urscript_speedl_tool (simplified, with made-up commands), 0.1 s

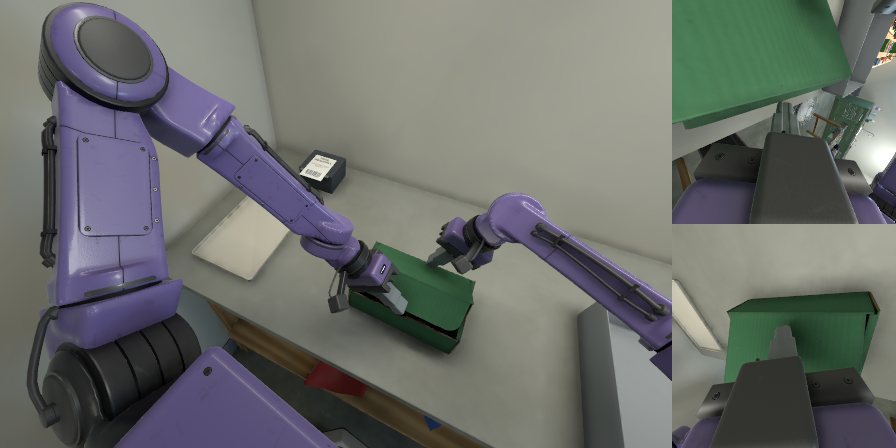R 219 545 371, -37 91 20, 80 42 -43, 0. L 121 526 255, 66 70 -28, 58 -70 -40, 0. Base. Head 34 49. Camera 663, 0 75 66, 100 0 0

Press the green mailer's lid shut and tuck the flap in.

right: speedl(in_tool([0.000, 0.000, 0.000, 0.00, 0.00, 0.00]), a=5)
right: rq_move(255)
left: speedl(in_tool([0.040, -0.024, 0.026, -0.02, 0.15, 0.16]), a=5)
left: rq_move(254)
set_base([0.000, 0.000, 0.00])
set_head([0.00, 0.00])
